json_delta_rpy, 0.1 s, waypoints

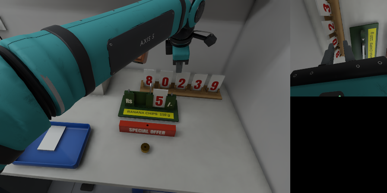R 617 -214 184, 34 -9 -94, -93 -19 -31, 25. Camera 102 -206 497, 71 15 -69, 25 -97 4

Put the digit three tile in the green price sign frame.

{"arm": {"position": {"x": 26.6, "y": -27.3, "z": -5.9}, "rotation": {"roll": 1.3, "pitch": 5.3, "yaw": -0.1}, "grip": 0.22}}
